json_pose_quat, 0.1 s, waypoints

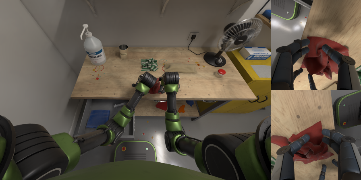R 544 -203 943, 1 7 -100, -98 21 0, 30, tips 0 -24 146, 12 23 147, -12 23 147. L 531 -63 947, 2 -6 -100, 95 31 0, 30, tips 0 24 145, 12 -23 147, -12 -23 146. Base. Head 0 58. Camera 103 -1 1635, 53 0 -85, 0 -100 0
{"right": {"position": [0.544, -0.203, 0.943], "rotation": [0.027, -0.629, 0.776, 0.024], "gripper": 0.030, "thumb": [0.000, -0.024, 0.146], "index": [0.012, 0.023, 0.147], "middle": [-0.012, 0.023, 0.147]}, "left": {"position": [0.531, -0.063, 0.947], "rotation": [0.027, 0.585, 0.810, -0.018], "gripper": 0.030, "thumb": [0.000, 0.024, 0.145], "index": [0.012, -0.023, 0.147], "middle": [-0.012, -0.023, 0.146]}, "base": [0.000, 0.000, 0.000], "head": [0.001, 1.013]}

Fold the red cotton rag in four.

{"right": {"position": [0.544, -0.203, 0.937], "rotation": [0.027, -0.629, 0.776, 0.023], "thumb": [0.000, -0.025, 0.146]}, "left": {"position": [0.531, -0.070, 0.936], "rotation": [0.029, 0.586, 0.810, -0.019], "gripper": 0.029}, "head": [-0.007, 1.011]}
